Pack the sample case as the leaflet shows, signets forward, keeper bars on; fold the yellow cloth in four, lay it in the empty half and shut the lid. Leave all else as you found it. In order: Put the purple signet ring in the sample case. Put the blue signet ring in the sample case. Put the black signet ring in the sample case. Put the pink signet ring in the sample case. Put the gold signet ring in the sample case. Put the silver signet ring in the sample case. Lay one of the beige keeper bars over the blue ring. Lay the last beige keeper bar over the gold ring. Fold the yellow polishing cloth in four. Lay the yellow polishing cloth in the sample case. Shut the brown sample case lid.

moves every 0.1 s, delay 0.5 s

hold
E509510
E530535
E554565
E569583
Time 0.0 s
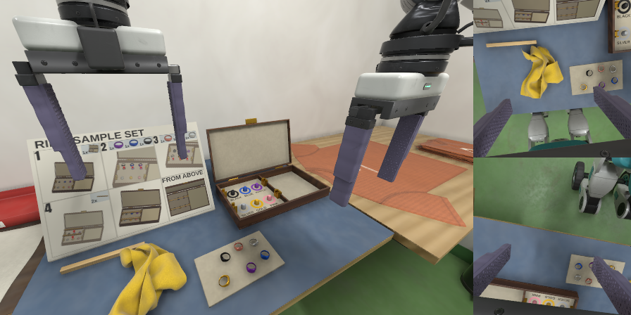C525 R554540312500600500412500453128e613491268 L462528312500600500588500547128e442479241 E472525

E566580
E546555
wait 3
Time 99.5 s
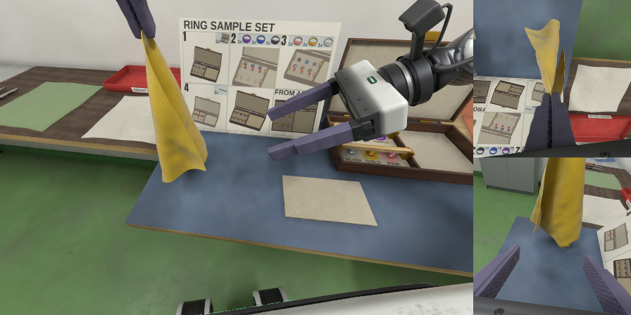C549 R516552315416553509511500599100e632521263 L470514323497594534400500490002e416466252 E493549

hold
hold
hold
hold
hold
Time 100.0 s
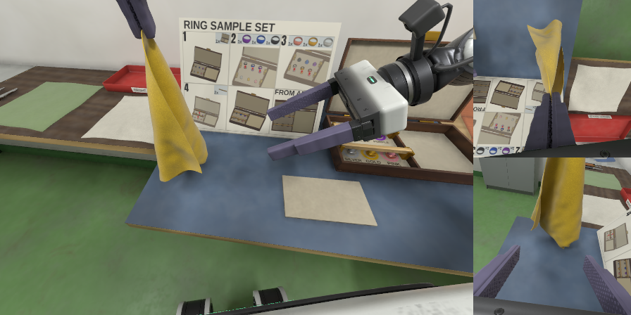C549 R516552315416553509511500599100e632521263 L470514323497594534400500490002e416466252 E493549

hold
hold
hold
hold
hold
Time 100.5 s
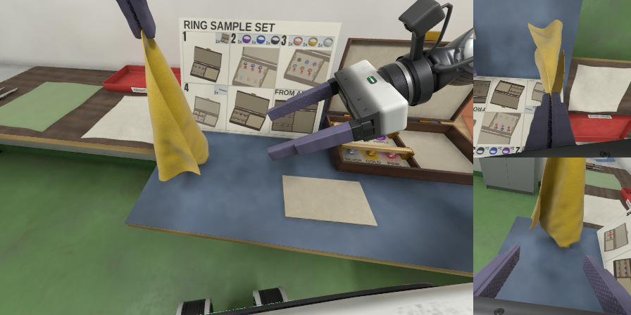C549 R516552315416553509511500599100e632521263 L470514323497594534400500490002e416466252 E493549

hold
hold
hold
hold
hold
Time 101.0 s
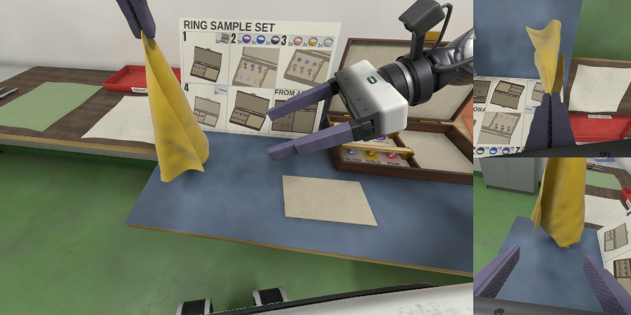C549 R516552315416553509511500599100e632521263 L470514323497594534400500490002e416466252 E493549

hold
hold
hold
hold
hold
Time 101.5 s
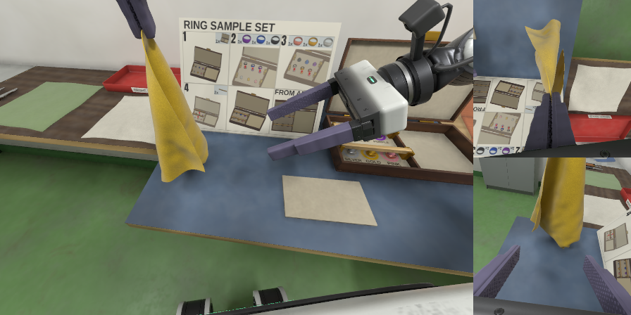C549 R516552315416553509511500599100e632521263 L470514323497594534400500490002e416466252 E493549

hold
hold
R491503496500500500460
R480507492500501500460
R472510490500502500460
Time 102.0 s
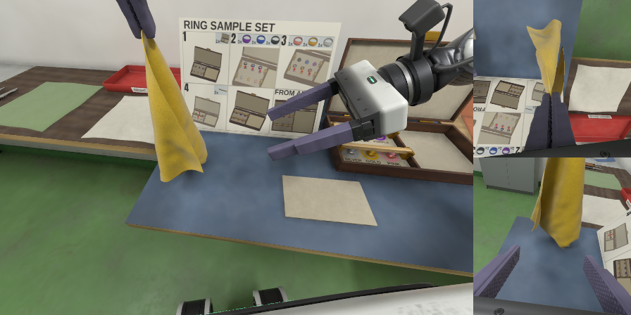C549 R516552315416553509511500599100e632521263 L470514323497594534400500490002e416466252 E493549

R468512488500503500460e487482518
R466512486500503500468e484476520
R466511487e477471523
R467512488500502500500e472468524
R469512490501503501500e465457520
R474511493500502501500e462460517
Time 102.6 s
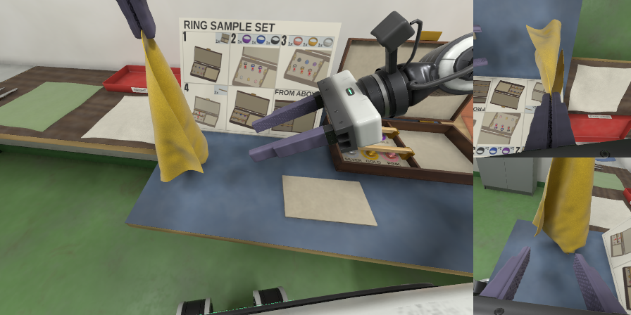C549 R506555312416553511513500599060e630518267 L470514323497594534400500490002e416466252 E493549

R479511496500500500500e477492520
R483511501e491523524
R485509505
R485508504
R487508502
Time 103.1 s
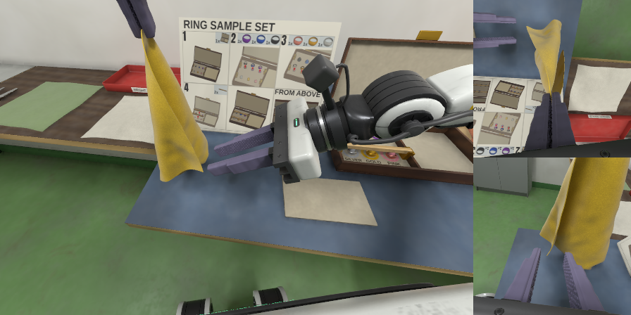C549 R489562305416553515517500599036e615500280 L470514323497594534400500490002e416466252 E493549

R493505502
R498501501
hold
hold
hold
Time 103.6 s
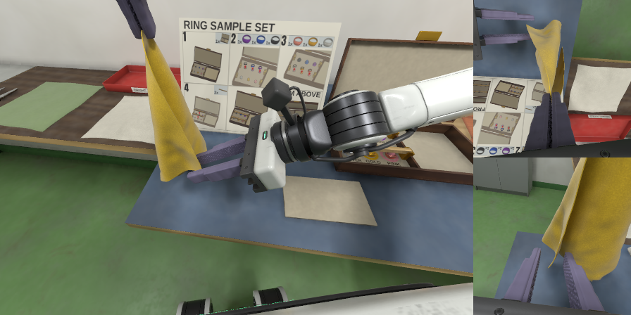C549 R479568306417553515517500599036e606507293 L470514323497594534400500490002e416466252 E493549

hold
hold
hold
hold
R500500500500500500464
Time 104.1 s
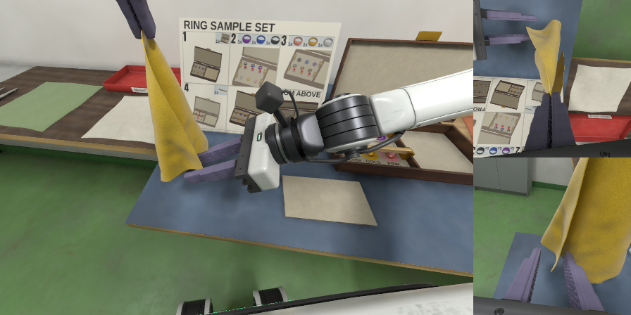C549 R478568306417553515517500599036e606508293 L470514323497594534400500490002e416466252 E493549

hold
hold
hold
hold
hold
hold
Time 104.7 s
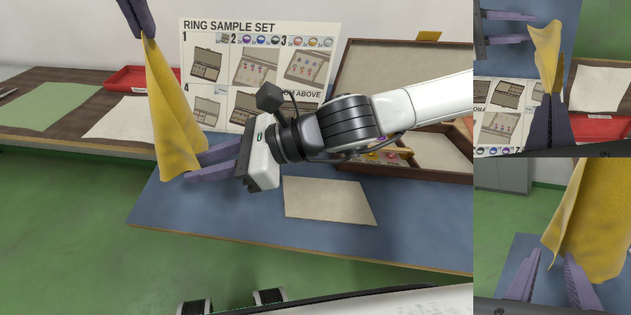C549 R478568306416553515517500599036e606508293 L470514323497594534400500490002e416466252 E493549

hold
hold
hold
hold
R504496499499500496500 L498502497497495499500
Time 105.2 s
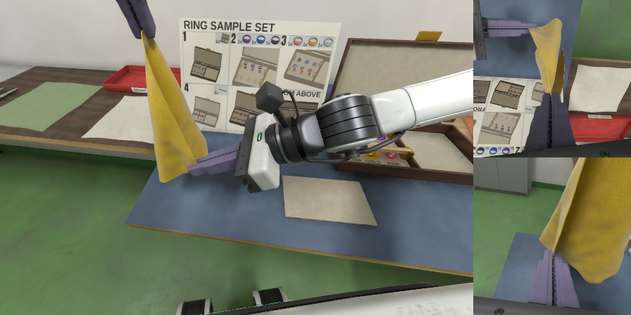C549 R478568306416553515517500599002e606508293 L470514323497594534400500490002e416466252 E493549

R508491498498499492500e490458486 L496503493493490499500
R509488498499499490500e490458483 L495503491491488498500
R509487499499500490500 L496504492491487498500
R510487498498500490500 L496504492491487498500
R511486496497499489500 L496504491491487497500
R517479495497498483500 L494506486487480494500
R523471493497498476500 L493507481482471490500
R526466492496497473500 L493508479480468487500
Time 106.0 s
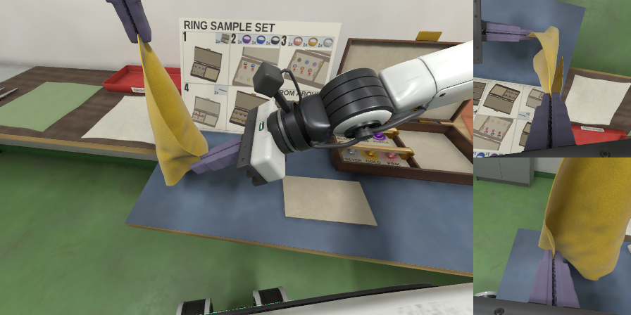C549 R481565306422561513516500599002e603495288 L469515321495597525402501478002e418466254 E493549

R528464492496497472500 L494507480482468484500
R529463492496498472500 L495507482484467482500
R528462492497498472500e463469489 L496506483486467480500e453519486
R527463493497498473500e461472488 L496505485490469479500e445528482
R526465494498498474500 L496504487493471480500e446531475
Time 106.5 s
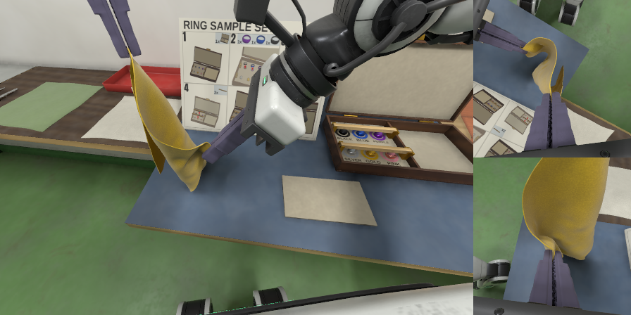C549 R489554304442581509514499599002e601489284 L466518314501600501417501444002e418468257 E493549

R523471496499498479500 L497503491495476483500e456531477
R518479498499499485500 L497502494497483488500e467527481
R515491500499500491500 L494504498498490493500e480518487
R512499500500500495500 L492504500499496497500
R508502500 L494503500500499499500
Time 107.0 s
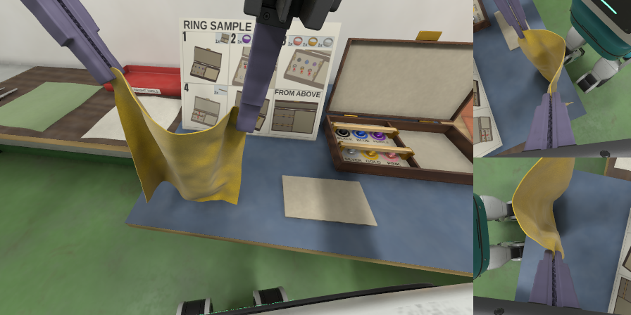C549 R505533299489599501509500600002e585473279 L463521304541590485465501406002e396478252 E493549

R503501500
hold
hold
hold
hold
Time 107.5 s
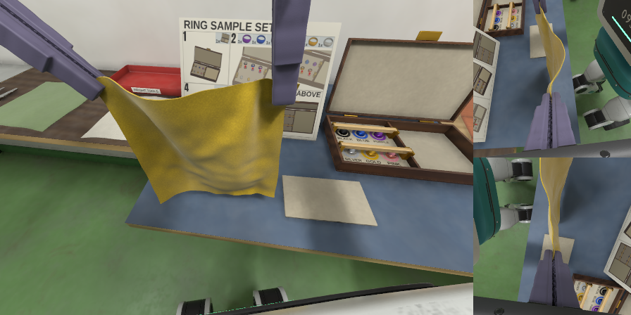C549 R514524297513599499507500600002e576469276 L460523301561579495493500400002e380490243 E493549

hold
hold
hold
hold
hold
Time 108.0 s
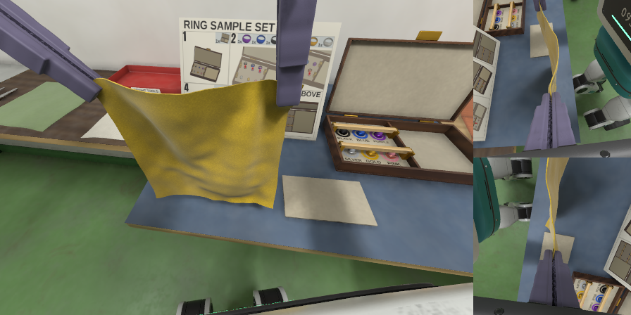C549 R515524297514599499507500600002e577469276 L460524301561579496493500400002e380490243 E493549

hold
hold
hold
hold
hold
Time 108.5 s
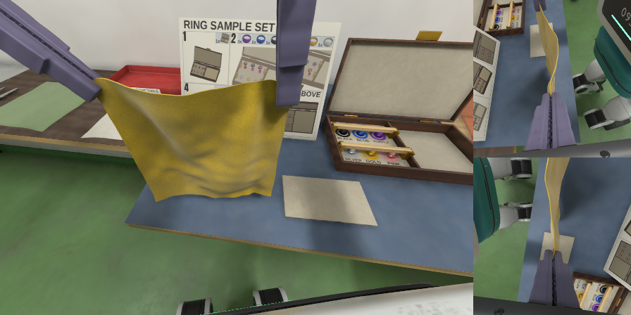C549 R515524297514599499507500600002e577469276 L460523301561579496493500400002e380490243 E493549

hold
hold
hold
hold
hold
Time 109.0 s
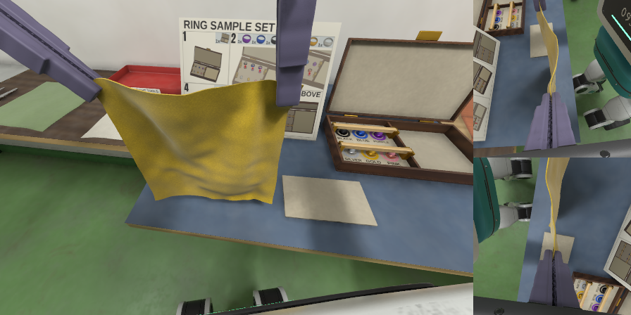C549 R515524297514599499507500600002e577469276 L460523301561579496493500400002e380490243 E493549

hold
hold
hold
R500505507 L500505507
R501512515 L501512515500499500500
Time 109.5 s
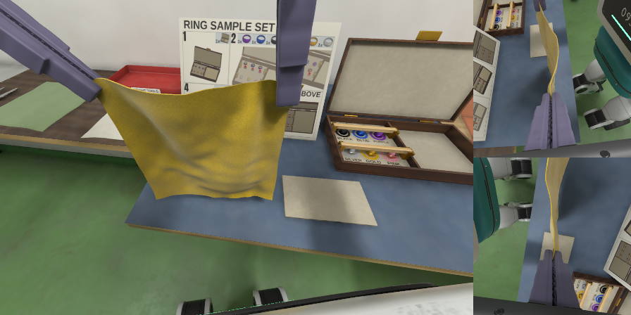C549 R515524297514599499507500600002e577469276 L460523301561579496493500400002e380490243 E493549

R502522525 L502522525500497500500
R503529531500499500500 L502529531500495500500
R502535535 L502535535500493501500
R502538536500498500500e497516519 L503538537500491501500
R503538538e496516518 L503538538501491501500
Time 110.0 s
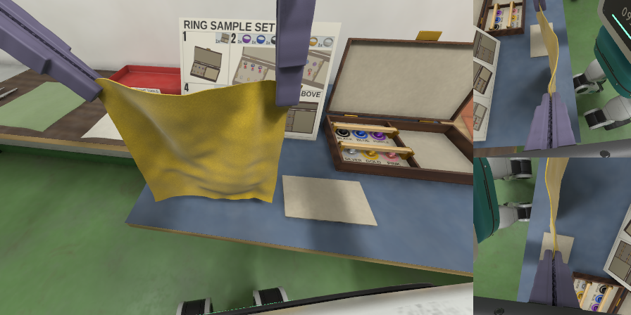C549 R515525299514599499507500600002e577469277 L460524303561579496493500400002e380490244 E493549

R503536539501499501500 L502536539501493501500
R503533540501499501500 L502533540500494501500
R503530540501499500500 L503530540500495501500
R502524539501499500500 L503525539
R502519536 L502519536
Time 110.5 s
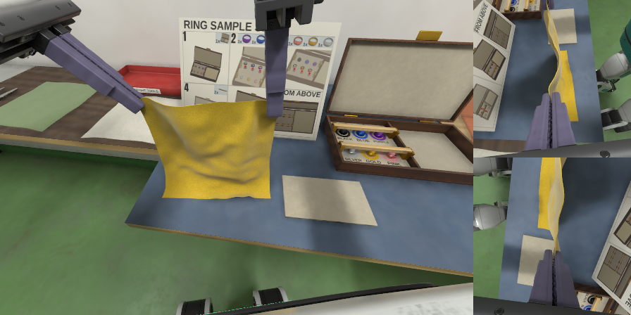C549 R516541315514599498505501600002e576477287 L461541319561579501503499400002e383493253 E493549

R502513528 L502513528501499500500
R501508519 L502507520
R500503510 L501503510e507500506
hold
hold
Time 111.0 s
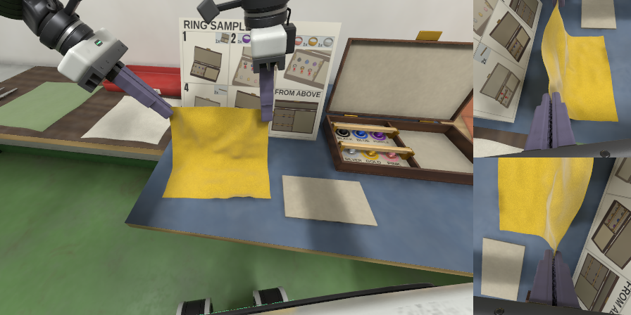C549 R518560339514599498504501600002e571490299 L463559343559580506512499401002e393500271 E493549

hold
hold
hold
hold
R501501492 L500501492500503500500
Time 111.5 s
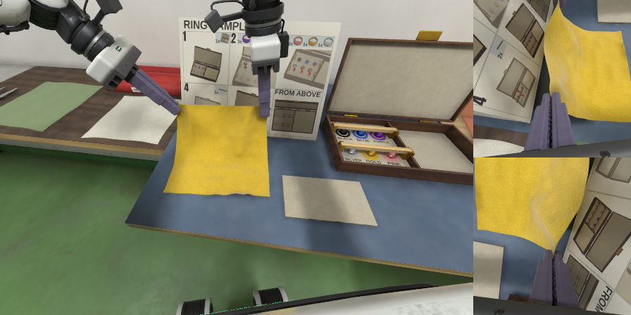C549 R518563346513599499504500600002e569492301 L463562350559580507513500401002e396501275 E493549

R502503483e508492494 L501503482500507499500
R502505473501501500500 L502505471501512499500
R501508467501502500500 L501508464501516500500
R500512466503503500500 L500512463503520503500
R499515468505504501500 L500516466506523506500
R499518469507505502500 L499518468509524508500
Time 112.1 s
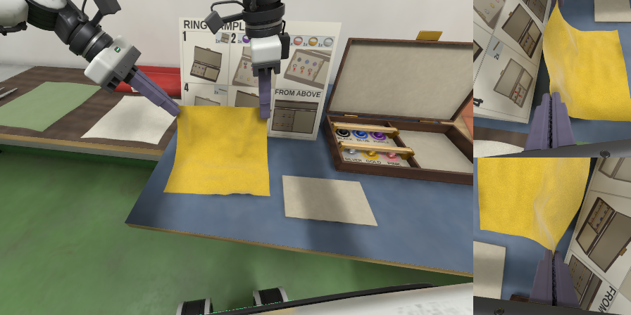C549 R519563343513599499504500600002e569492300 L463563347559580506510500400002e396501274 E493549

R499519470507505502500 L499520469511523510500
R498520472506504503500e504492492 L498521472512519512500
R499521475505503503500 L498522475513515514500
R499520478504502504500 L498521478513511514500
R499519481504502504500 L499519480512508513500e502489494
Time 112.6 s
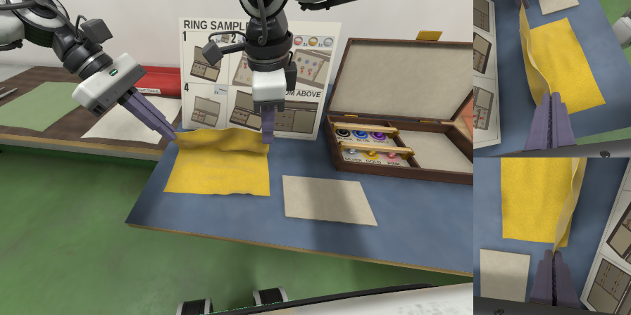C549 R519569326513599506509493599002e577486295 L464569329554584491474507404002e390502270 E493549

R499517484503502503500 L499517484511506512500e504491497
R499515487502501503500 L499515487510504511500e506492500
R500512490 L499512490509502510500e506495502
R500510493500500502500 L500509493507502507500
R499506496 L500506496503501504500
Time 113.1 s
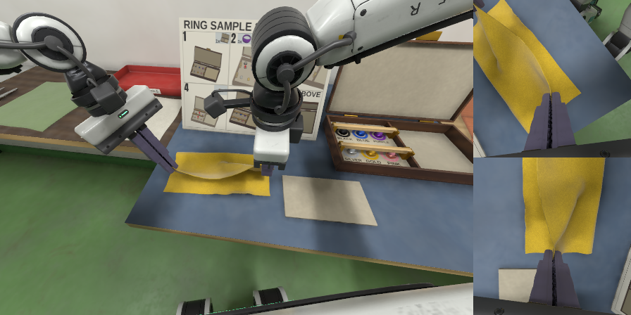C549 R518582311508598517517482597002e580483291 L463582314528596502442518420002e389496265 E493549

hold
hold
hold
R500499500501501500518 L500500500500500500518
hold
